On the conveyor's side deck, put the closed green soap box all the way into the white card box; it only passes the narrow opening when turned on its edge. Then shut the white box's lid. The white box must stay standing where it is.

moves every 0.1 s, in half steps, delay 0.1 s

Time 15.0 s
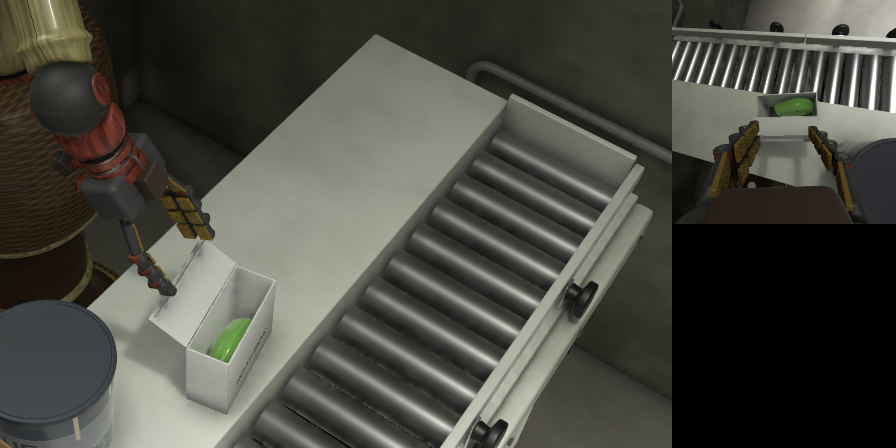C550 R479774467544590495467511406074e414649546

R455562521478506487460
R479558510486504493460
R504546502494502500467
R525520492498500501500
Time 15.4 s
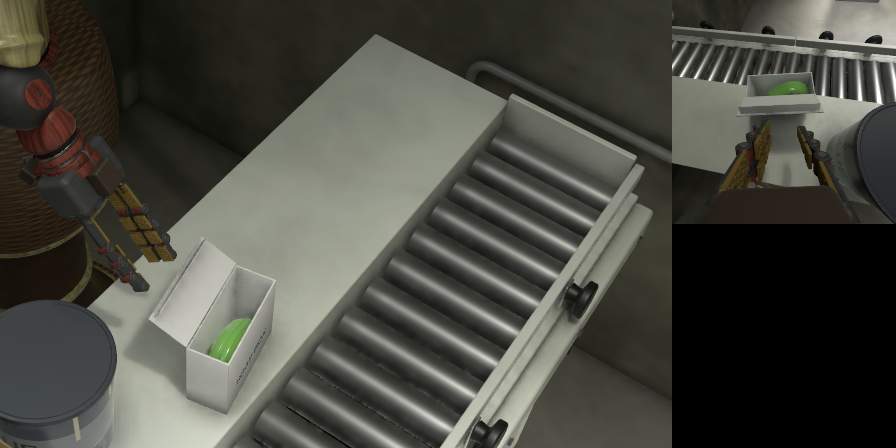C550 R470786471552583480463501407038e409654552

R534494487
R536470487
R533460490
R539466487
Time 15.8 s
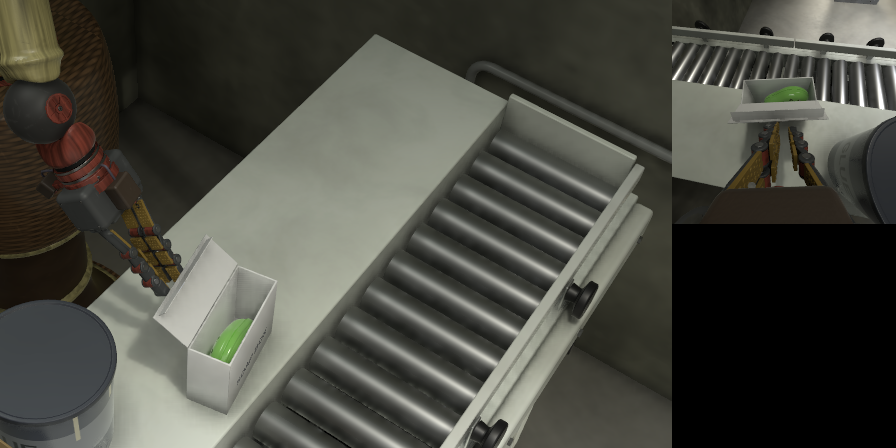C550 R476787468552583480463500407014e411655549

R547476484
R551488482
R551494480
R551498480
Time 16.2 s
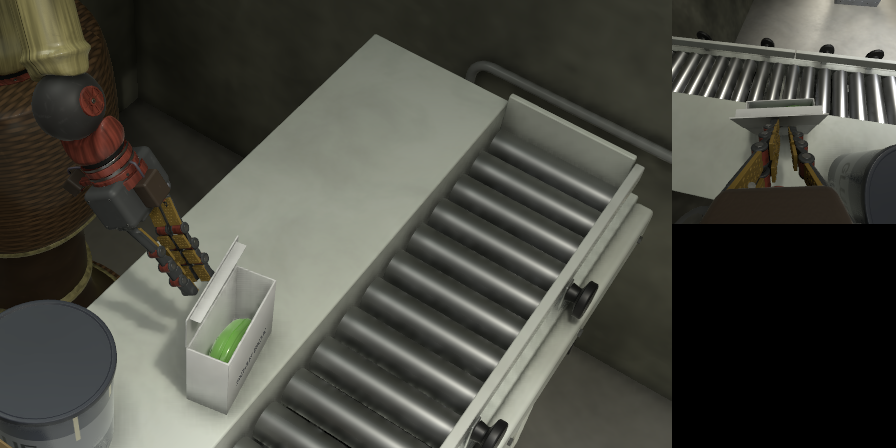C550 R486783465551583480463500407014e415653546

R548500482
R545502485
R541504486
R529510491
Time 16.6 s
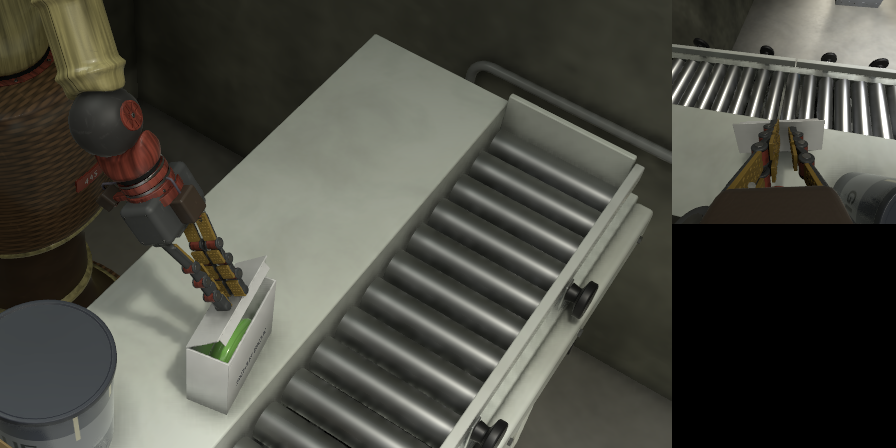C550 R496783460551583480463500407014e421655541

R518514493
R507514499
R501510502
hold
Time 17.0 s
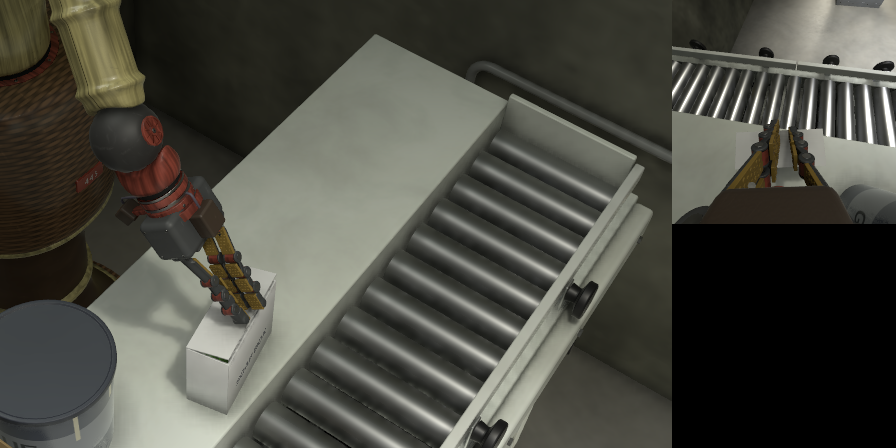C550 R501787458551583480463500407014e424658537

hold
R500496503
hold
R500496503
R497486503
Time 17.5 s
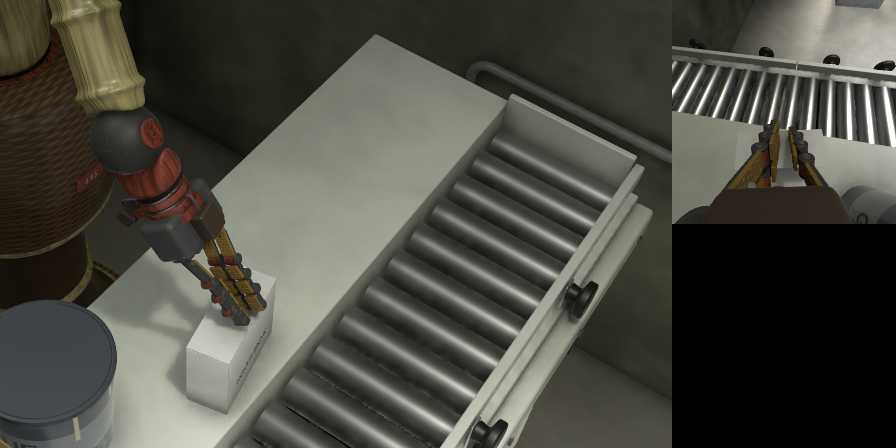C550 R501788458552583480463500407014e424659537

R493472504500500500540
R487448506500500500540
R484426509500500500540
R479406510500500500540
